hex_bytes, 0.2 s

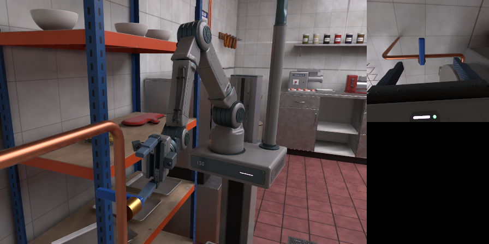R -89 255 563, -31 13 -94, -6 99 16, 110. Camera 1355, 0 22 98, 100 -2 0

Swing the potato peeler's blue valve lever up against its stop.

8307D18C483F8388375D1
